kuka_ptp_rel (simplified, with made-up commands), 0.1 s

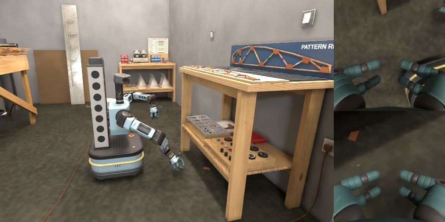R joints 66 27 -120 83 -159 70 38, 531 -221 43, 60 -38 -71, -54 -84 0, 33, tips 19 -25 110, 19 25 109, -19 25 109, -19 -25 109. L joints 109 73 -100 133 -87 84 -51, 388 231 347, 16 -6 -98, -34 -94 0, 33, tips 19 25 109, 19 -24 109, -19 -25 109, -19 25 109. Torso joints 31. Base. Camera 40 -1673 998, 23 93 -28, 97 -24 0

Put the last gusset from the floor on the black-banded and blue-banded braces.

R: PTP_REL {A1 0.02, A2 0.02, A3 0.00, A4 0.06, A5 -0.02, A6 0.04, A7 0.01}
R: GRIP(32.8)
L: PTP_REL {A1 0.02, A2 0.04, A3 0.01, A4 0.05, A5 0.00, A6 0.01, A7 0.01}
L: GRIP(33.3)
SET_base({forward 25.1, left 12.3, turn_left -0.02})
